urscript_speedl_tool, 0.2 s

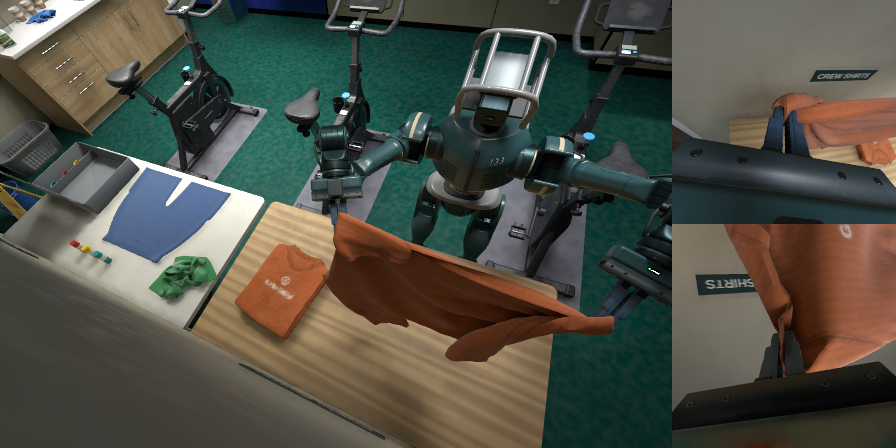R -70 610 355, 1 53 -85, 100 -1 0, 5. L 393 610 143, -58 54 -60, -72 -1 69, 5. Base. Camera 2079, -11 85 52, 99 13 0

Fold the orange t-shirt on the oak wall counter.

speedl(in_tool([-0.017, -0.018, 0.040, 0.02, -0.03, -0.02]), a=5) # right
rq_move(242) # right
speedl(in_tool([0.017, -0.018, 0.039, 0.04, 0.04, -0.01]), a=5) # left
rq_move(247) # left
set_base([0.000, 0.000, 0.00])
